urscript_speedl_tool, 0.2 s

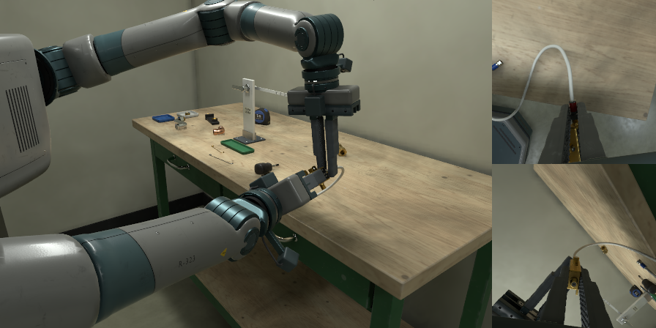R 124 287 654, 59 8 80, -66 62 42, 16. L 161 287 706, 12 99 -1, 81 -11 -58, 12. Camera 417, -1 36 93, 100 2 0

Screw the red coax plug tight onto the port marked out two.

speedl(in_tool([0.000, 0.000, 0.000, 0.00, 0.00, 0.00]), a=5) # right
rq_move(254) # right
speedl(in_tool([0.002, -0.003, -0.001, -0.01, 0.01, -0.01]), a=5) # left
rq_move(202) # left
